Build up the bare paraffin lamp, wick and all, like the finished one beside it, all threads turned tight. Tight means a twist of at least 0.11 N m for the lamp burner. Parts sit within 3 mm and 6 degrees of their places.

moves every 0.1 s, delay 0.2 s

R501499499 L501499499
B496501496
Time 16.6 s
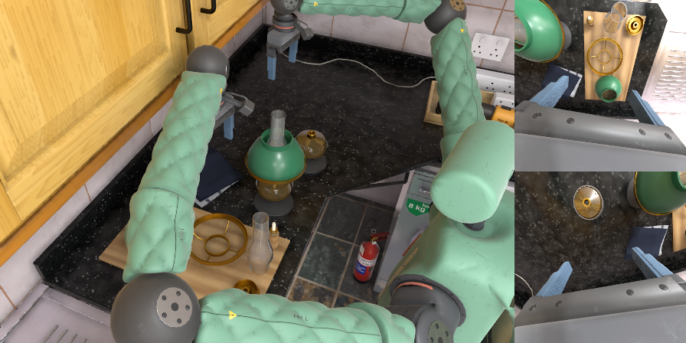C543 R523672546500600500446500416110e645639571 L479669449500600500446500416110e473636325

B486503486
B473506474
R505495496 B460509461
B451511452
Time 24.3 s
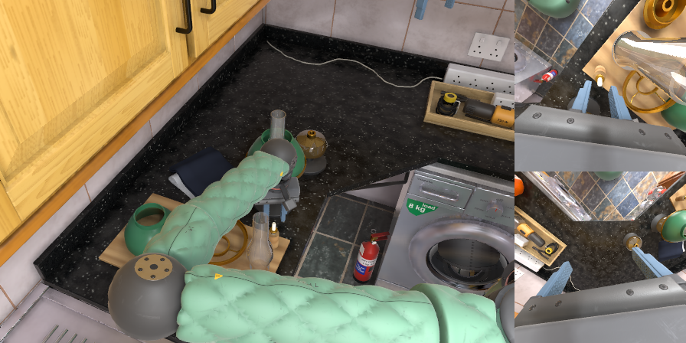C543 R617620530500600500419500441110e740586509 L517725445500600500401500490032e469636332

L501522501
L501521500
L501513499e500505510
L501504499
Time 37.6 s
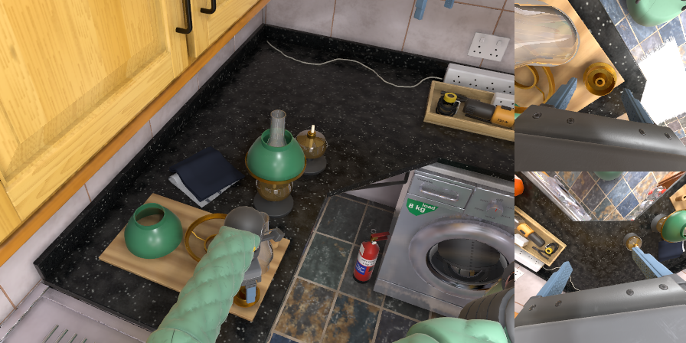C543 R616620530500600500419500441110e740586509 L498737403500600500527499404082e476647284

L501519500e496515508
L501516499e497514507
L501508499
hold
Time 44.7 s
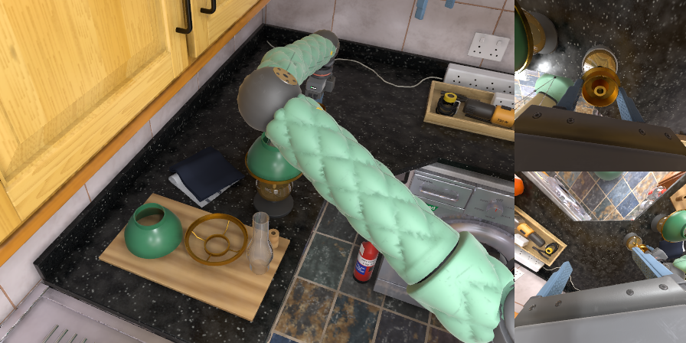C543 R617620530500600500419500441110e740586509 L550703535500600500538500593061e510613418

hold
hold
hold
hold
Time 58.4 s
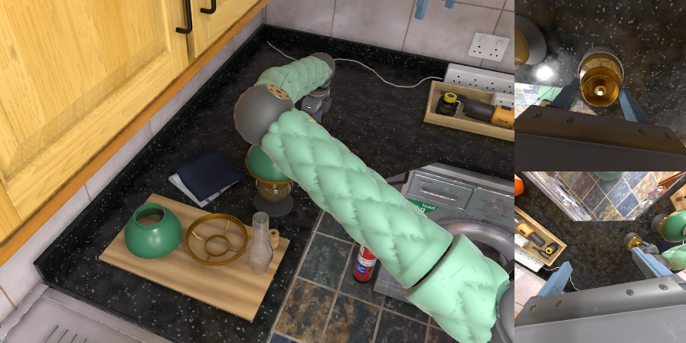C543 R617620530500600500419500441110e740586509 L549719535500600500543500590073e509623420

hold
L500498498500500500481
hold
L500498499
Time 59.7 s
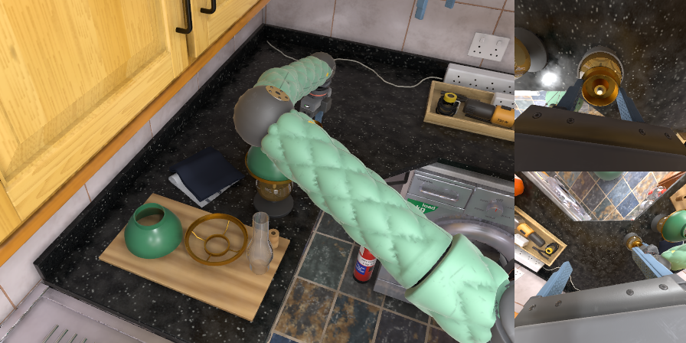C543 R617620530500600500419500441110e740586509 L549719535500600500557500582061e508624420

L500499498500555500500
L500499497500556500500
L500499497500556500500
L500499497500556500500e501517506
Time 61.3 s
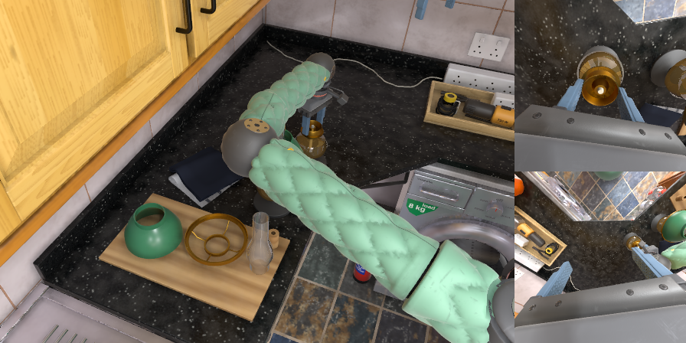C543 R617620530500600500419500441110e740586509 L549719535500600500424500435061e502642418

L499499498500523501500
L499499498500517501500
L499499498500515501500
L499499498500513500500
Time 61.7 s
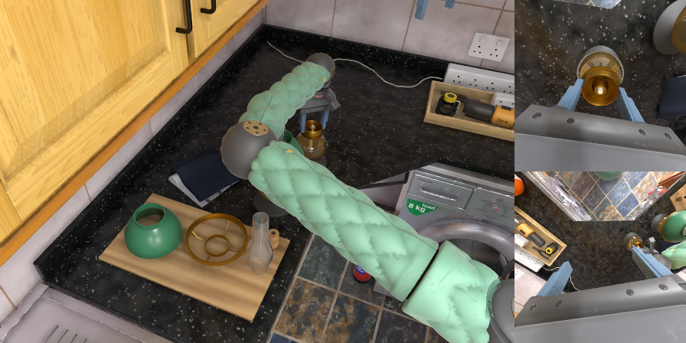C543 R617620530500600500419500441110e740586509 L549719535500600500403500474061e502643418

L500499499500509500500
L501499499500505500500
hold
hold
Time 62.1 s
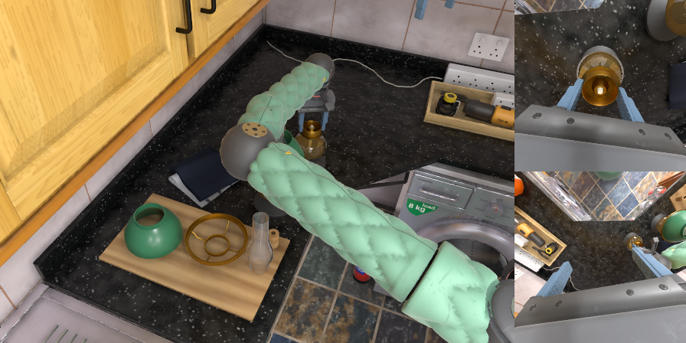C543 R617620530500600500419500441110e740586509 L549719535500600500401500490061e501643418

L501499499500502500519
hold
hold
hold
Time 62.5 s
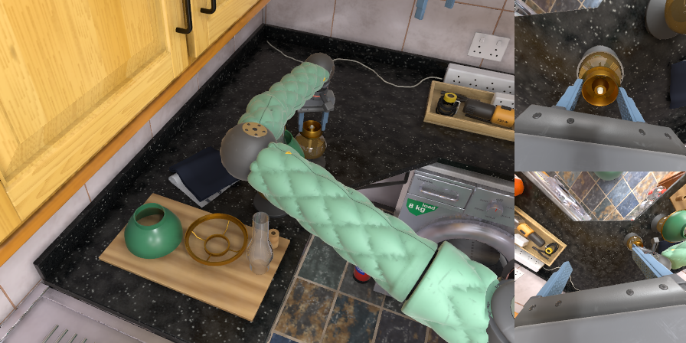C543 R617620530500600500419500441110e740586509 L549719535500600500400500491073e502643418

hold
hold
L500485498
L501472497
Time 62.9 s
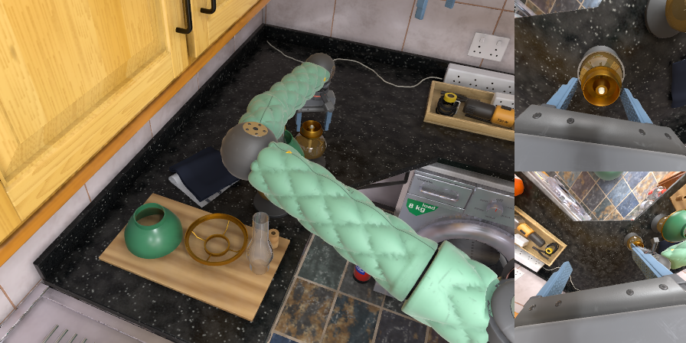C543 R617620530500600500419500441110e740586509 L549719535500600500400500492080e502643418

L504462490500499500500
L508461480500498500508
L511464467500497500500e491481484
L514472457500497500500e488484480
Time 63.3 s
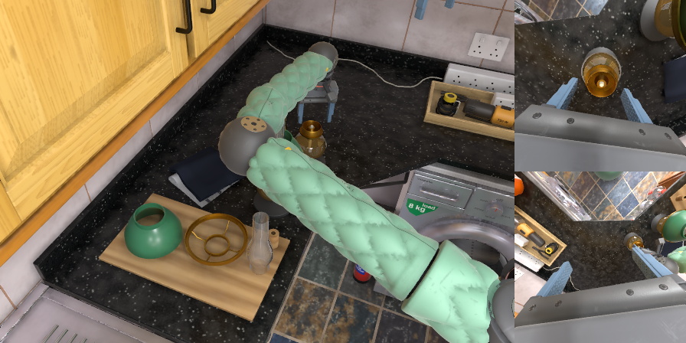C543 R617620530500600500419500441110e740586509 L550708532500600500400500491080e501639416

L515479450500497500500e485488476
L515486448500497499500e485493476
L513490447499497499500
L511494445499497499500
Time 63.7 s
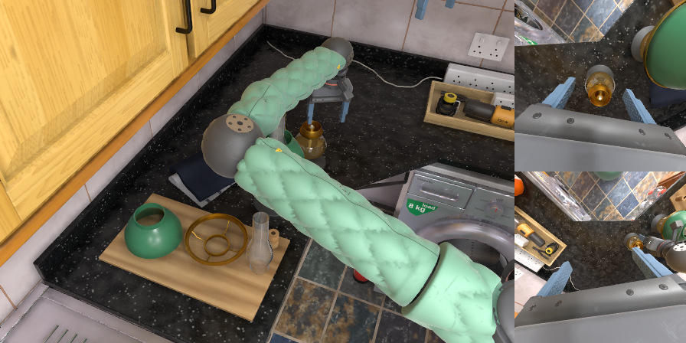C543 R617620530500600500419500441110e740586509 L556697514499600501401499487088e494629405

L506497445500497500500
L500500442500497500500e482501465
L492503443499496499500e481503461
L485506447499496499500e481507459
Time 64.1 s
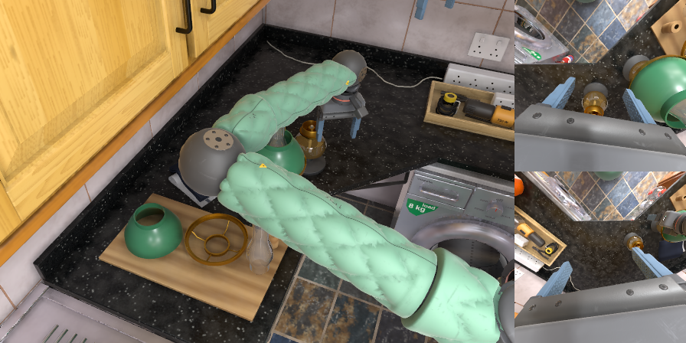C543 R617620530500600500419500441110e740586509 L559695494499600501401499483088e486627391

L475509450499496500500e480510454
L468511455499495500500e481513452
L462512462499495500500e484514454
L458514467500496500500e486516454
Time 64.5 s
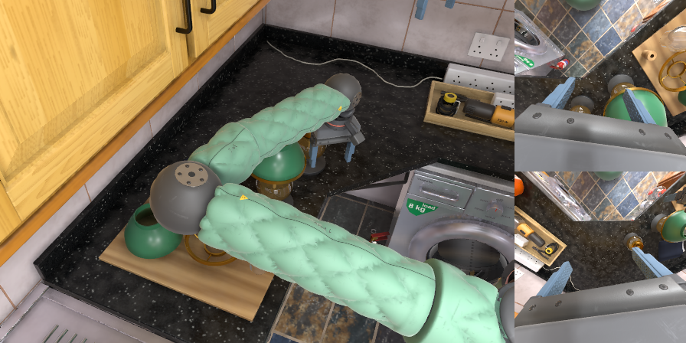C543 R617620530500600500419500441110e740586509 L551698469500600500403500477088e478627371

L455514472500496500500e489516457
L451514475500496500500e491516458
L452513479500497500500e494516465
L449514481500497500500e495516466
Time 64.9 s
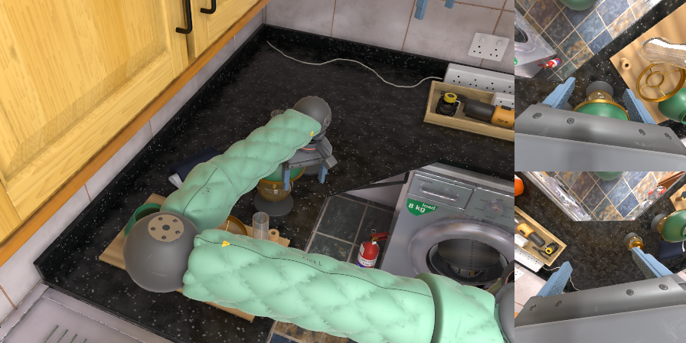C543 R617620530500600500419500441110e740586509 L533704456500600500405500470088e471633349

L450514484500497500500e497513472
L450514486500497500500
L451515488500497501500
L450518489500497501500
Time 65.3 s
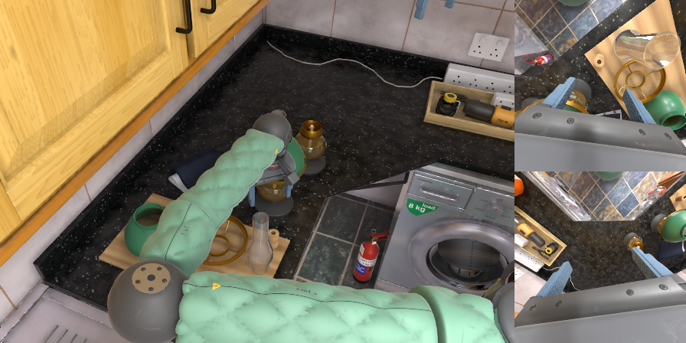C543 R617620530500600500419500441110e740586509 L513710450501600500406501466088e469639331

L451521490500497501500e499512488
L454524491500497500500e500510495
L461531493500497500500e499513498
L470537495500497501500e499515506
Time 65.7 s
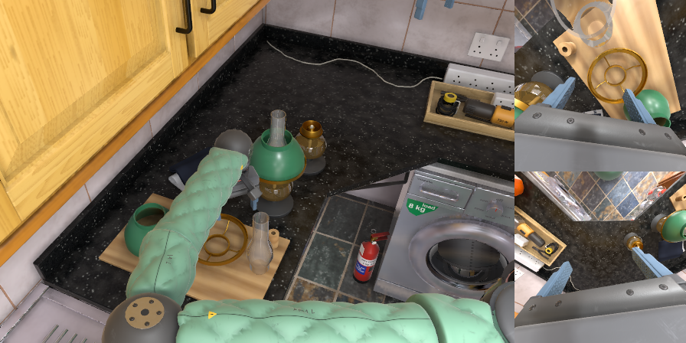C543 R617620530500600500419500441110e740586509 L491719445500600500407500462088e468644321

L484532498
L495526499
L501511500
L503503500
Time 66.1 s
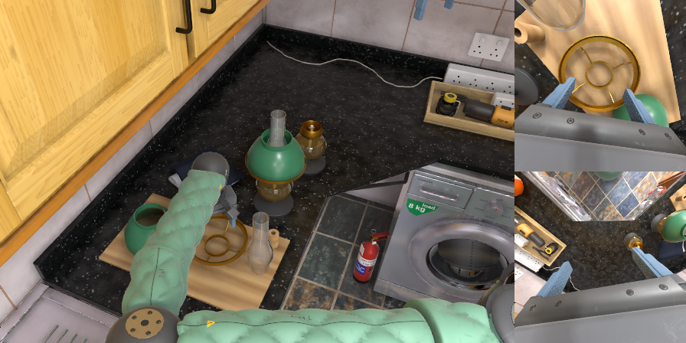C543 R616620530500600500419500441110e740587509 L477735443500600500409500459088e468649319

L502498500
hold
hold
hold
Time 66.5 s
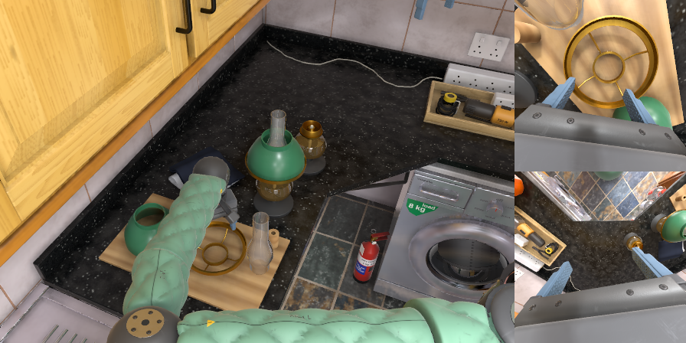C543 R617620530500600500419500441110e740587509 L477737443500600500409500459088e468651320

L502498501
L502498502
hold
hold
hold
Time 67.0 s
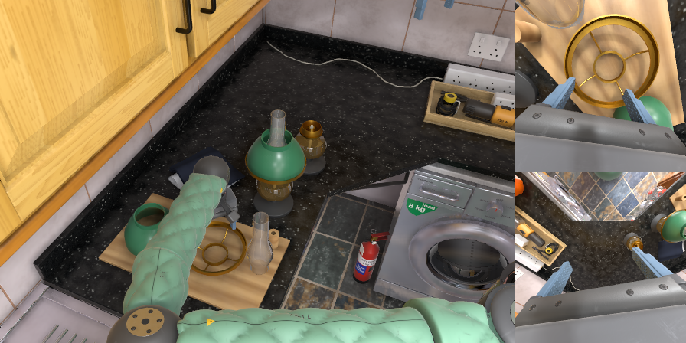C543 R616620530500600500419500441110e740587509 L478737444500600500409500459088e468651320

L501499492
L500499484
L499499481
L499498484
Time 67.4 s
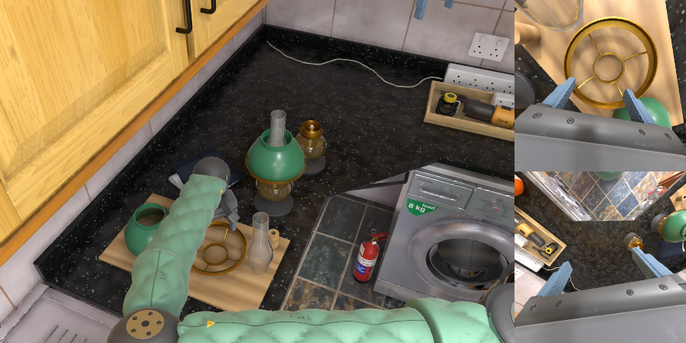C543 R616620530500600500419500441110e740587509 L477738442500600500409500459088e468651319

L500498491
hold
hold
hold
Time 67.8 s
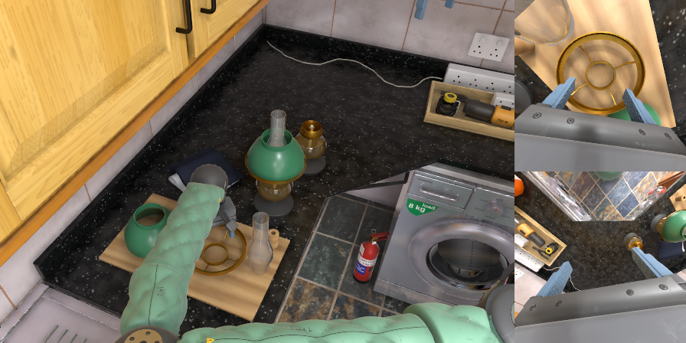C543 R617620530500600500419500441110e740587509 L477737436500600500409500459088e469651313

L502508499
L502518499
L502523499
L501524499
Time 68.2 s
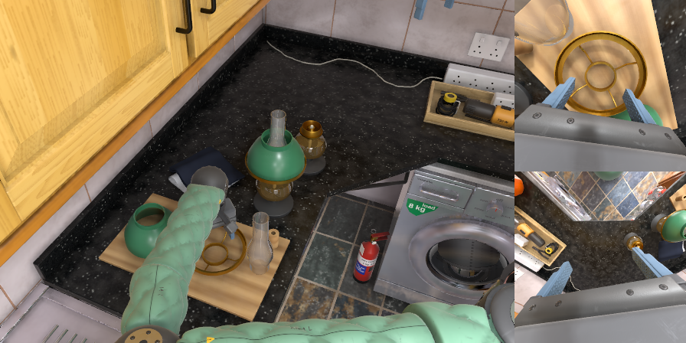C543 R616620530500600500419500441110e740587509 L477740436500600500409500459088e469652313

L501522500e498507512
Re493501503 L501518500e499504513
L502508500
L502503499
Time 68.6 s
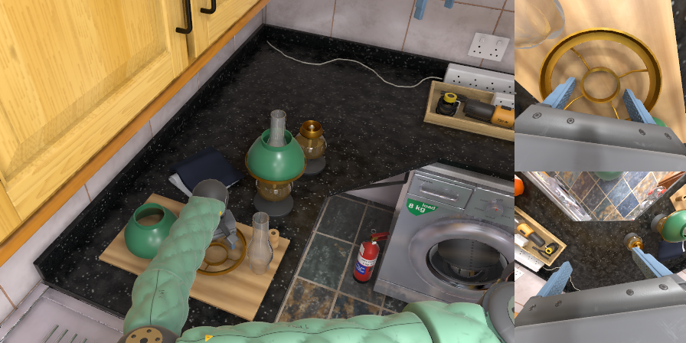C543 R616619530500600500419500441110e740586509 L477750436500600500409500459088e468656315

L501497500500500500478
hold
hold
hold
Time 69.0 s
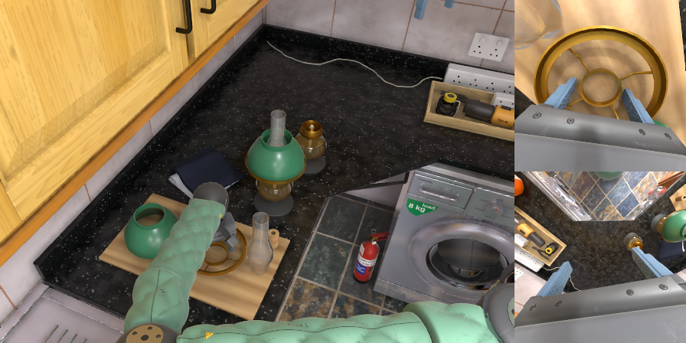C543 R616620530500600500419500441110e740587509 L477752436500600500409500459073e468656316

hold
L501498500500500500493
L502498500500500500504
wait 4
L500484500
L499469502
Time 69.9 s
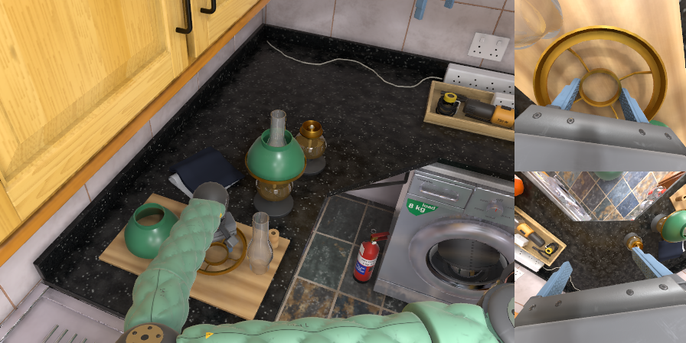C543 R616620530500600500419500441110e740587509 L477752437500600500409500459071e468656316

L495458512
L491456523
L486461536e498487537
L484473545500501501500e499487549
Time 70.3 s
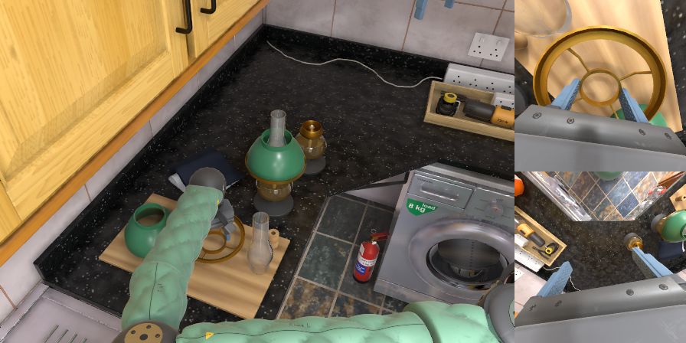C543 R617620530500600500419500441110e740587509 L475739440500600500409500459071e468653316

L484480552
L487487552
L491489554
L494490555501501500500e507500562
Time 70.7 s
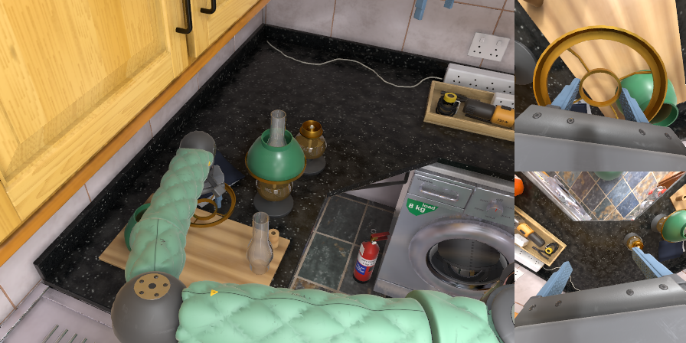C543 R616620530500600500419500441110e740587509 L468729460500600500409500460071e468648332

L498491554e510500563
L501490555e513502565
L505491556500501501500e517503565
L508490554
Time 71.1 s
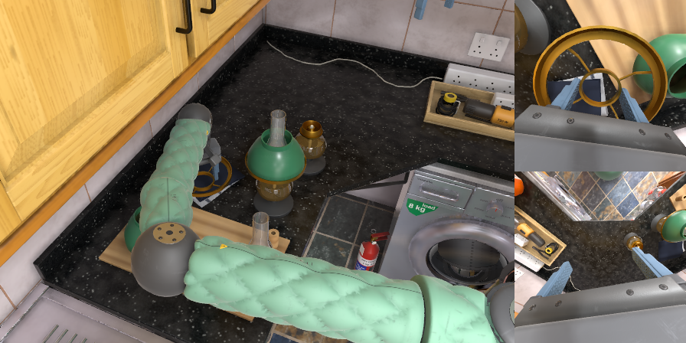C543 R616620530500600500419500441110e740587509 L466726481501600500408501460071e471646355

L512490553
L516488553
L521490549501501501500
L526488548
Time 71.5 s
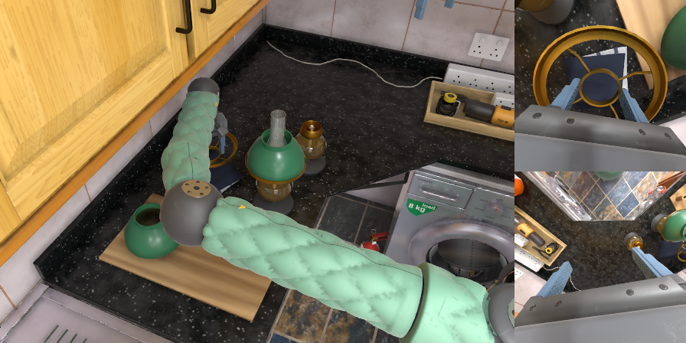C543 R617620530500600500419500441110e740588508 L470722508501600499408500461071e478646379

L532487544
L538487540e530502549
L544487532500501500500e528500542
L548486524e525498535
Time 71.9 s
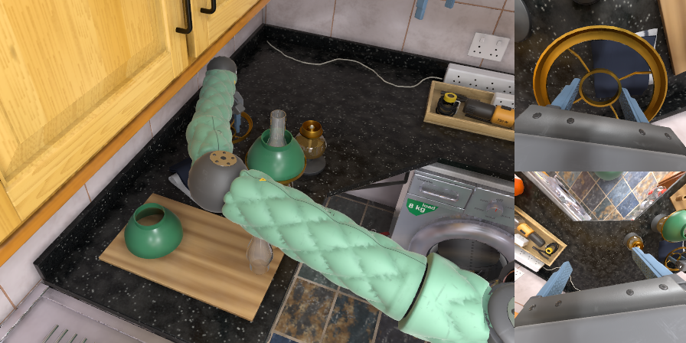C543 R617620530500600500419500441110e741588508 L482718529500600500408500462071e488646399

L551487516
L553486510
L554487504501501500500
L556487500
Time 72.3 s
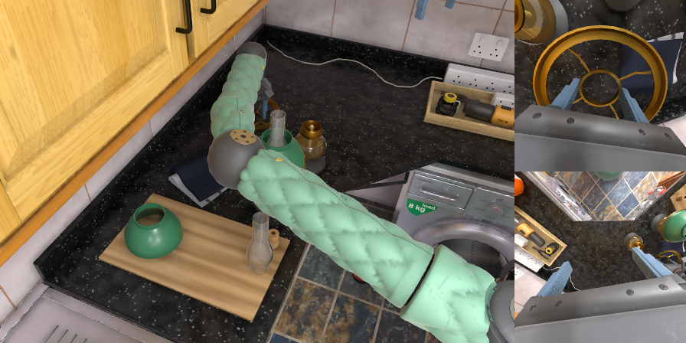C543 R617620530500600500419500441110e741587508 L503713539500600500407500463071e496642411

L554488496
L556489494e514495517
L554492492e513496515
L552493491500501499500e512498514
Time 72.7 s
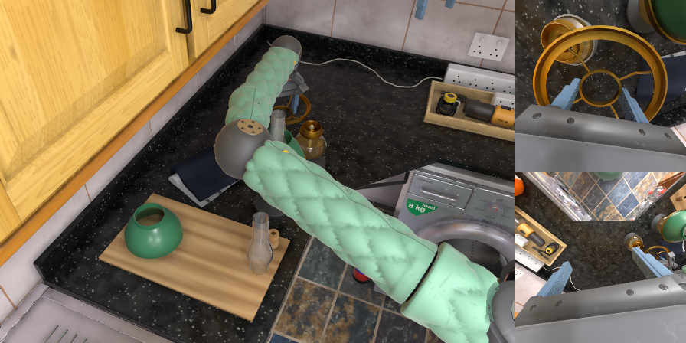C543 R617620530500600500419500441110e740587508 L527708539499600501407500464071e499638414

L539498491
L524504492
L512514495
L504519498
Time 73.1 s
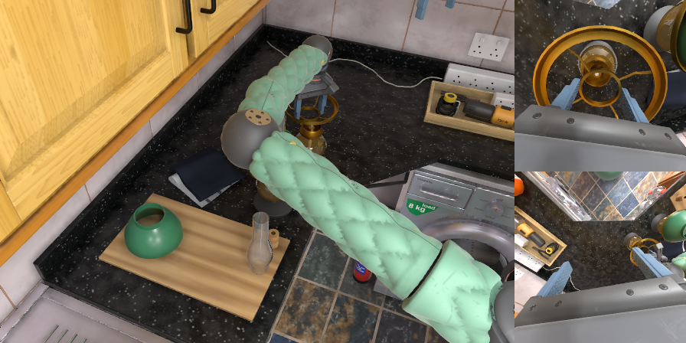C543 R617620530500600500419500441110e740587508 L547707536500600501407500464071e502635416

L500513498
hold
hold
hold
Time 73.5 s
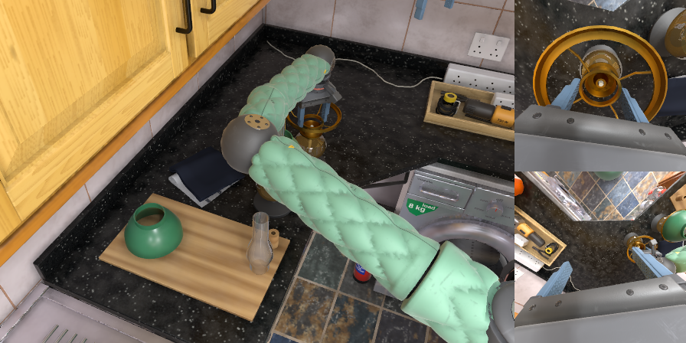C543 R617620530500600500419500441110e740587508 L548713535500600500407500464071e502638417

hold
hold
L499499498
L498499497
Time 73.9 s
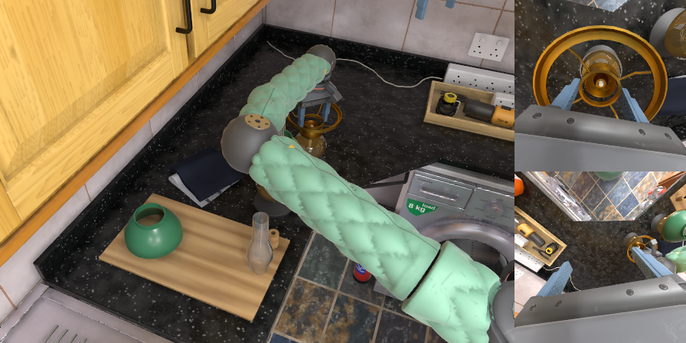C543 R617620530500600500419500441110e740587508 L549713535500600500407500464071e502638417

hold
hold
hold
L501499498
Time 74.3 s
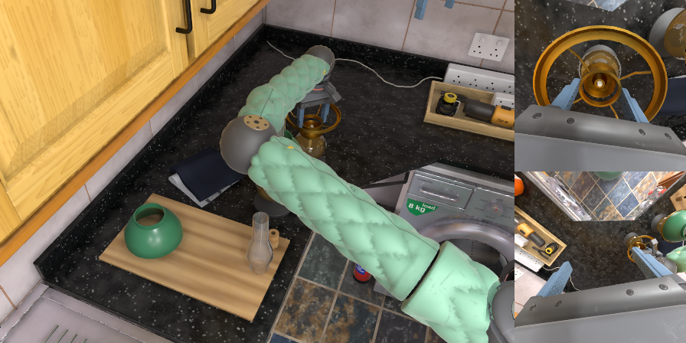C543 R617620530500600500419500441110e740587508 L548713535500600500407500464071e502638417

L502502498
L501505498
L500507498
L500508499
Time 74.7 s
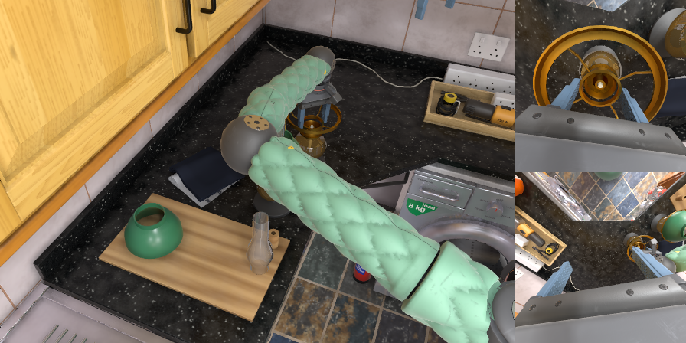C543 R617620530500600500419500441110e740587508 L549714535500600500407500464071e502638417

L500509499
L500508498
L500505498
L500502498
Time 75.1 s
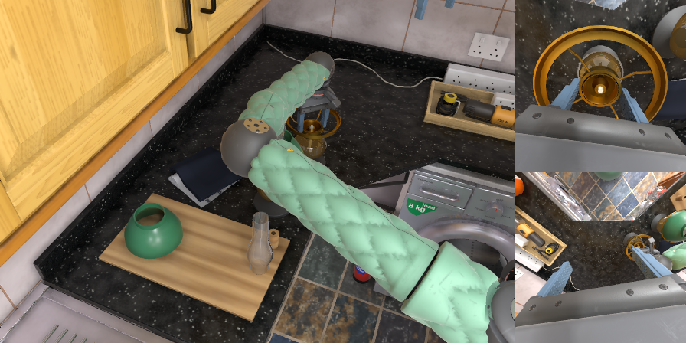C543 R617620530500600500419500441110e740587508 L549718535500600500407500464071e502641417

hold
hold
hold
L500498499500500500517
hold
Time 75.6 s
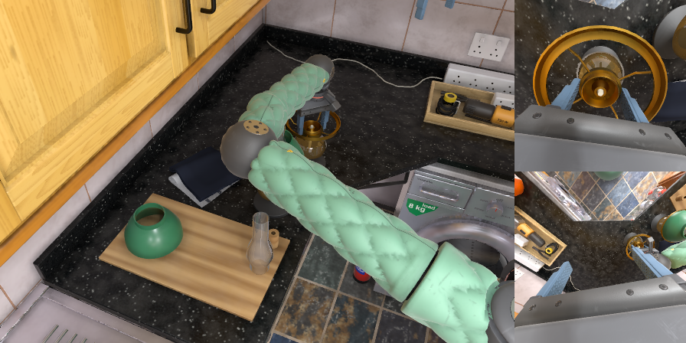C543 R617620530500600500419500441110e740587508 L549720535500600500407500464071e502642417

hold
L500499498
hold
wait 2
L500486498
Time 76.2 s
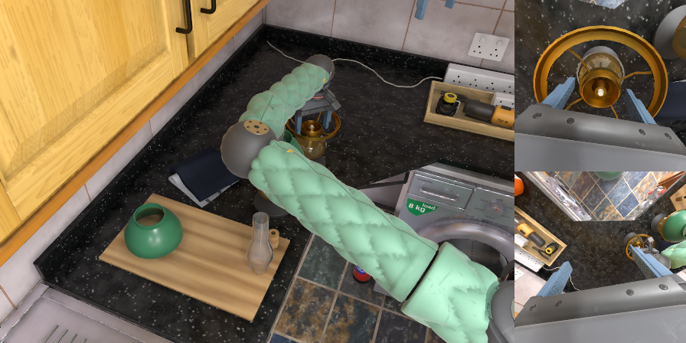C543 R617620530500600500419500441110e740587508 L549720535500600500407500464088e502642418

L500473498
L499464498e506486504
L497463497500499500516
L486465492500498500500
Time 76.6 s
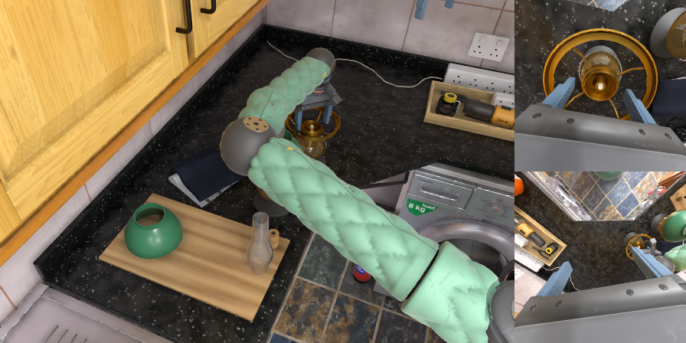C543 R617620530500600500419500441110e740587508 L549715535500600500407500464088e502639417

L474472486500497500500
L461481481500496500500
L453490479500495500500
L449498481500495500500e486505482
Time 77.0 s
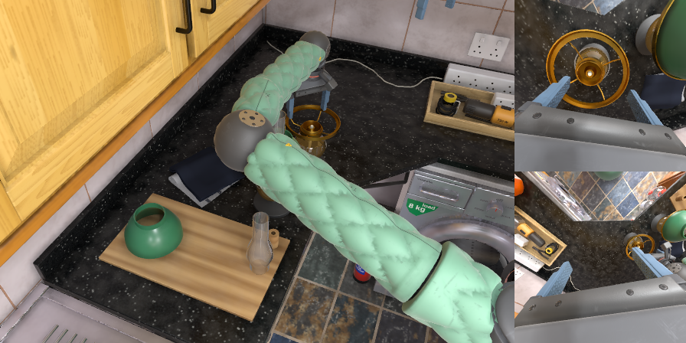C543 R617620530500600500419500441110e740587508 L541700531500600500408500461104e499632412

L448504484500495500500e488508486
L450511490500494500500e491514491
L450517495500494500500e495517499
L451523500500494500500e498521503
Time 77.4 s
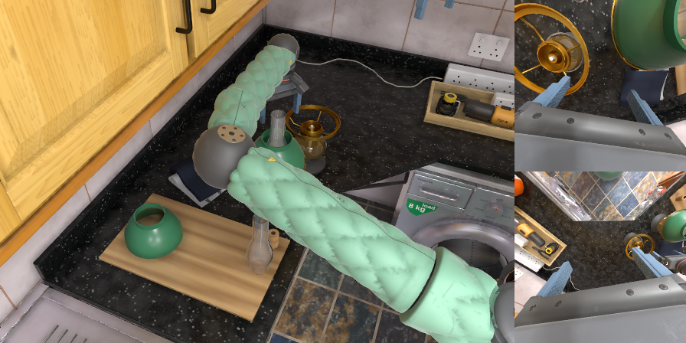C543 R617620530500600500419500441110e740587508 L519700524500600500411500454104e491632401

L451525502500494500500
L452528499500494501500
L453527494500494501500
L455523485500494500500
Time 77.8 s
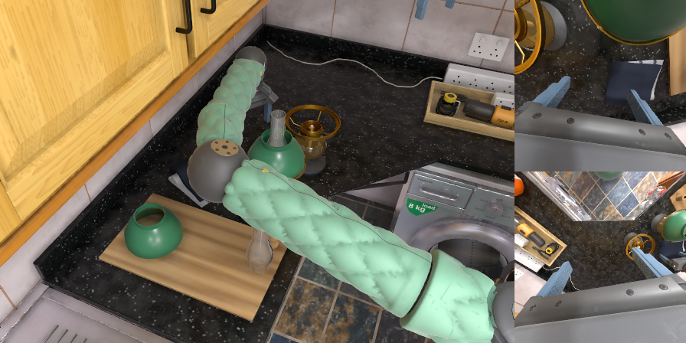C543 R617620530500600500419500441110e741587509 L500709525501600500415501447104e488638398

L457518478501495500500
L458513469501496501500
L461509462500496501500e488509477
L464503459500496500500e488505475
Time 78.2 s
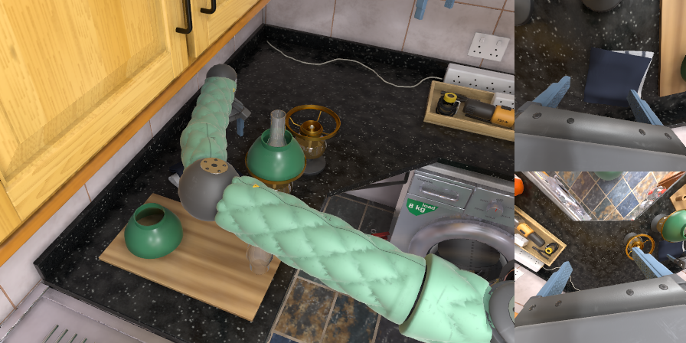C543 R617620530500600500419500441110e741587508 L478721518500600500420500439104e484645393

L466501457500497500500e488504472
L467500454500497500500e488504469
L469498455500497500500
L470497454
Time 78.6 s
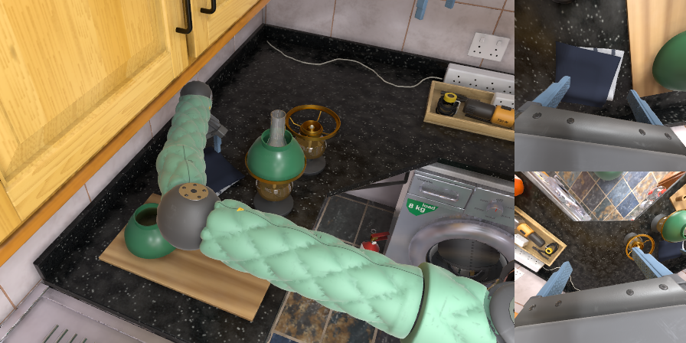C543 R617620530500600500419500441110e741587508 L462724501500600500424500436104e477646377

L470496452500498500500
L472496452500497500500
L472495452500497500500e494501468
L472495452500498500500
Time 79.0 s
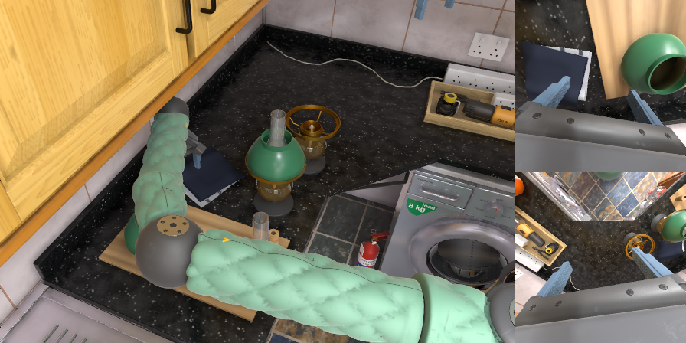C543 R617620530500600500419500441110e741587508 L449723481500600500426500433104e471646359

L474496454499498500500
L478498458499497500500
L481500464
L489506478500499500500
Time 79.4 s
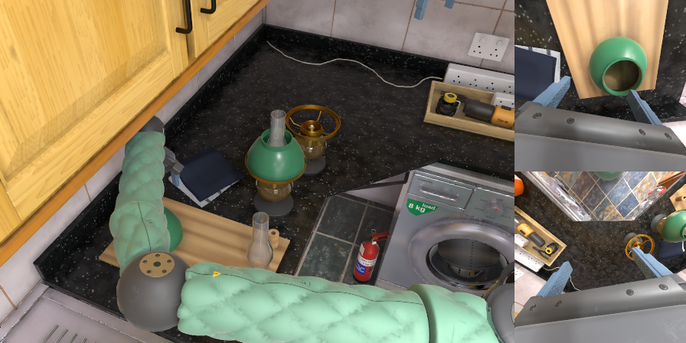C543 R617620530500600500419500441110e741587509 L438722463500600500428500430104e469646341

L496510490500499500500
L501507498
hold
hold
